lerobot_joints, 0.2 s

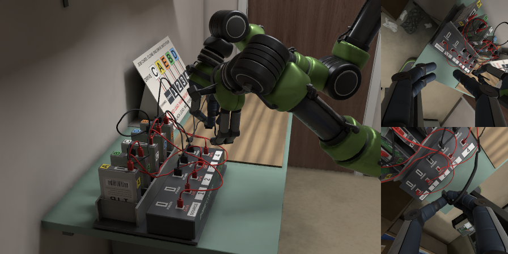R joints -32 21 103 9 -89 163, 523 69 262, -2 -9 -100, -63 -78 8, 3, tips 0 -2 142, 12 12 143, -12 24 146. L joints 22 -1 133 59 -97 130, 469 222 315, 27 -27 -92, 52 -77 38, 32, tips 0 25 145, 12 -24 146, -12 -24 147. Torso joints 777. Base. Camera 300 988 690, 25 -87 -43, -96 -27 -2
{"right_j1.pos": -32.1, "right_j2.pos": 20.9, "right_j3.pos": 102.8, "right_j4.pos": 9.4, "right_j5.pos": -89.3, "right_j6.pos": 163.0, "right_grip.pos": 2, "right_thumb_x.pos": 0.0, "right_thumb_y.pos": -2.1, "right_thumb_z.pos": 142.4, "right_index_x.pos": 11.5, "right_index_y.pos": 12.0, "right_index_z.pos": 142.9, "right_middle_x.pos": -11.5, "right_middle_y.pos": 24.1, "right_middle_z.pos": 146.4, "left_j1.pos": 21.6, "left_j2.pos": -0.7, "left_j3.pos": 132.8, "left_j4.pos": 59.1, "left_j5.pos": -97.4, "left_j6.pos": 129.5, "left_grip.pos": 25, "left_thumb_x.pos": 0.0, "left_thumb_y.pos": 25.1, "left_thumb_z.pos": 145.3, "left_index_x.pos": 11.5, "left_index_y.pos": -23.7, "left_index_z.pos": 146.3, "left_middle_x.pos": -11.5, "left_middle_y.pos": -23.8, "left_middle_z.pos": 146.8, "t1.pos": 777.2, "forward.pos": 0.0, "left.pos": 0.0, "turn_left.pos": 0.0}

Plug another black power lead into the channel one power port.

{"right_j1.pos": -30.7, "right_j2.pos": 32.6, "right_j3.pos": 87.3, "right_j4.pos": 12.8, "right_j5.pos": -89.5, "right_j6.pos": 162.3, "right_grip.pos": 0, "right_thumb_x.pos": 0.0, "right_thumb_y.pos": 20.2, "right_thumb_z.pos": 127.7, "right_index_x.pos": 11.5, "right_index_y.pos": -17.6, "right_index_z.pos": 125.2, "right_middle_x.pos": -11.5, "right_middle_y.pos": 24.0, "right_middle_z.pos": 146.2, "left_j1.pos": 21.6, "left_j2.pos": -0.7, "left_j3.pos": 132.7, "left_j4.pos": 59.1, "left_j5.pos": -97.4, "left_j6.pos": 129.6, "left_grip.pos": 25, "left_thumb_x.pos": 0.0, "left_thumb_y.pos": 25.6, "left_thumb_z.pos": 145.9, "left_index_x.pos": 11.5, "left_index_y.pos": -24.4, "left_index_z.pos": 147.1, "left_middle_x.pos": -11.5, "left_middle_y.pos": -23.7, "left_middle_z.pos": 147.0, "t1.pos": 777.2, "forward.pos": 0.0, "left.pos": -0.1, "turn_left.pos": 0.0}
